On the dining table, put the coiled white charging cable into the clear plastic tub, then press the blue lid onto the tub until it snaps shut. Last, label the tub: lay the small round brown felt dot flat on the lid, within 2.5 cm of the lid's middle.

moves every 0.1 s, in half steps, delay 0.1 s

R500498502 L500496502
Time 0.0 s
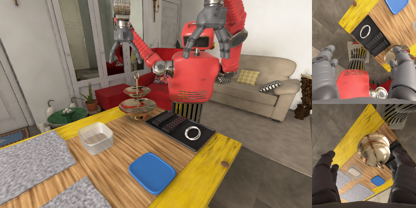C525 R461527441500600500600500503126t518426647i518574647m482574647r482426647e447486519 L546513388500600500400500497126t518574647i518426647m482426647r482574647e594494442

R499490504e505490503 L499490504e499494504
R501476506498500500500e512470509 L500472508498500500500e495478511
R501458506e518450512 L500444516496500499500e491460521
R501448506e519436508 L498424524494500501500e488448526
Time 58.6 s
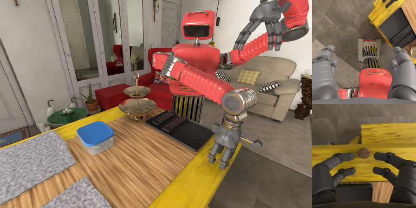C525 R561601345500600501431500427038t519473631i518528630m482527630r482472630e521531416 L602507404500600499400500497126t518574647i518426647m482426647r482574647e664485442

R500510502
R500502502
hold
Rt500502500i500498500m500499500r500501500
Rt500505500i500495500m500495500r500505500
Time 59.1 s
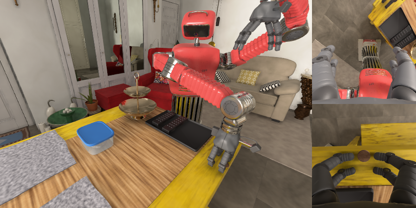C525 R561603345500600500431500427038t519473631i518528630m482527630r482472630e522533416 L602507404500600499400500497126t518574647i518426647m482426647r482574647e664485442

Ri500491500m500492500r500508500
Ri500495500m500490500r500510500
Rt500502500i500495500m500495500r500505500
Ri500496500m500496500r500504500
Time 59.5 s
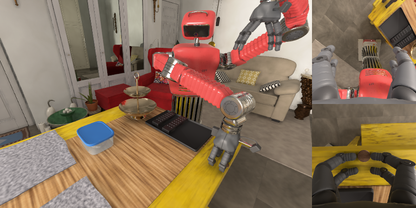C525 R561603345500600500431500427027t519478630i518521630m482519630r482480630e522533416 L602507404500600499400500497126t518574647i518426647m482426647r482574647e664485442

Rt500502500
Rt500503500
Rt500499500i500499500
Rt500501499i500496499m500497499r500503499
Rt500502499i500494498m500495498r500505498
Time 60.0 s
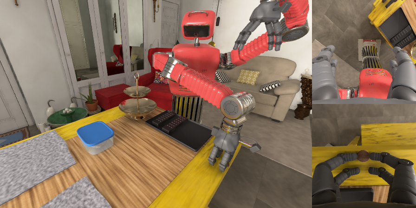C525 R561603345500600500431500427023t519479630i518518630m482517630r482483630e522533416 L602507404500600499400500497126t518574647i518426647m482426647r482574647e664485442

Rt500503499i500495498
Rt500505499i500494498m500496499r500505499
Rm500497499
Ri500494498
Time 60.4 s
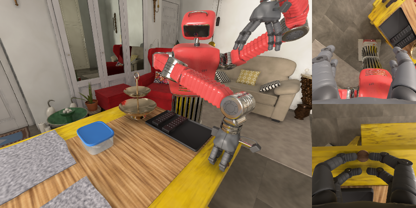C525 R561603345500600500431500427022t519479630i518517630m482512628r482488629e522533416 L602507404500600499400500497126t518574647i518426647m482426647r482574647e664485442

R500498502m500499500
R500492502t500503499i500495498m500501501r500499500
R500486502t500502499i500496499m500502501r500498501
R500480500i500497499m500503501r500497501
R500478500r500497501
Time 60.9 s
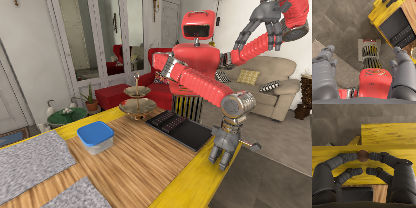C525 R561602345500600500431500427021t519480631i518517631m482511629r482489629e521532416 L602507404500600499400500497126t518574647i518426647m482426647r482574647e664485442

R500470502t500501499i500498499m500502501
R500464502r500498501
R500462502t500501500m500501501
R500468502
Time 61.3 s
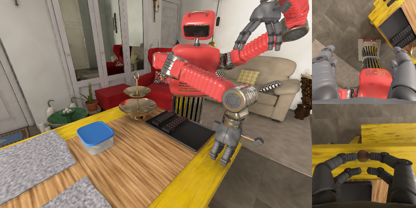C525 R561596344500600500431500427021t519480630i518517631m482514630r482486630e521529416 L602507404500600499400500497126t518574647i518426647m482426647r482574647e664485442

R500478500
R500492502m500501500
hold
hold
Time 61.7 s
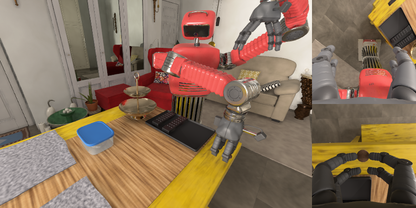C525 R561592345500600500431500427021t519480631i518517631m482514630r482485630e521527416 L602507404500600499400500497126t518574647i518426647m482426647r482574647e664485442

R478488505
R453480509
R425470515e408454497
R411466520m500499500
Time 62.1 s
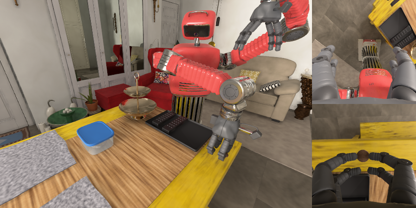C525 R556591345499600500431500427021t519480631i518517631m482515630r482485630e514524416 L602507404500600499400500497126t518574647i518426647m482426647r482574647e664485442

R400462522
R400464522
R398466521
R394466522
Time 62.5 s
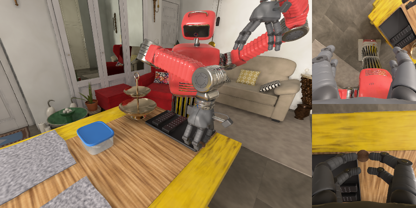C525 R535584350500600500431500427021t519480631i518517631m482514630r482485630e491515418 L601507404500600499400500497126t518574647i518426647m482426647r482574647e664486442

R394472524m500501500
R394480522t500501499e422484535
R392484522e425488538
R394486522e429494539
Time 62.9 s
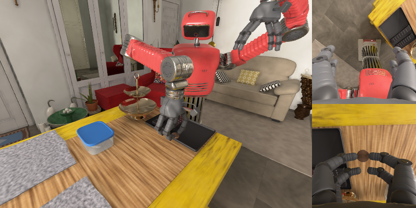C525 R512578355500600500431500427021t519480631i518517631m482515630r482485630e472510426 L602507404500600499400500497126t518574647i518426647m482426647r482574647e664486442

R390488523t500502499m500499500e431500539
R392488522r500501500e437502541
R394496522t500503499i500496499m500498499r500502499e441510540
R390494521m500498500e445506543
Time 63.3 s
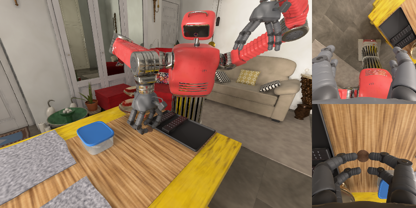C525 R489576360500600500431500427021t519480631i518517631m482514630r482485630e457510435 L602507404500600499400500497126t518574647i518426647m482426647r482574647e664486442

R390496523m500499500r500501500
R396496523t500502499
R392500522i500497498
R392500522m500501500r500499500
